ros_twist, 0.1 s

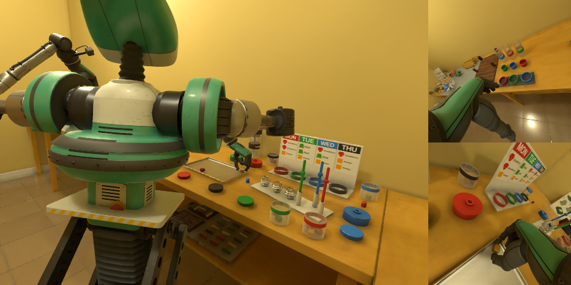R 503 -303 24, 0 0 -100, -8 -100 0, 13, tips 15 27 124, 16 66 126, 6 43 74, -10 40 66, -22 39 59. L 379 382 340, 0 0 -100, -100 0 0, 96, tips 15 12 123, 21 -106 124, 4 -106 125, -13 -107 122, -28 -104 102. Base. Camera -507 -305 408, 96 14 -25, 15 -99 5

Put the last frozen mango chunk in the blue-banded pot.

right_twist: {linear: {x: 0.000, y: 0.000, z: 0.000}, angular: {x: 0.00, y: 0.00, z: 0.00}}
right_gripper: {position: 0.006}
right_thumb: {thumb_x: 0.000, thumb_y: -0.034, thumb_z: 0.010}
right_index: {index_x: 0.000, index_y: 0.022, index_z: 0.018}
right_middle: {middle_x: 0.000, middle_y: 0.010, middle_z: 0.020}
right_ring: {ring_x: 0.000, ring_y: 0.000, ring_z: 0.020}
right_little: {little_x: 0.000, little_y: 0.000, little_z: 0.020}
left_twist: {linear: {x: 0.000, y: 0.000, z: 0.000}, angular: {x: 0.00, y: 0.00, z: 0.00}}
left_gripper: {position: 0.096}
left_thumb: {thumb_x: 0.000, thumb_y: 0.000, thumb_z: 0.000}
left_index: {index_x: 0.000, index_y: 0.000, index_z: 0.000}
left_middle: {middle_x: 0.000, middle_y: 0.000, middle_z: 0.000}
left_ring: {ring_x: 0.000, ring_y: 0.000, ring_z: 0.000}
left_little: {little_x: 0.000, little_y: 0.000, little_z: 0.000}
cmd_vel: {linear: {x: 0.000, y: 0.000}, angular: {z: 0.00}}
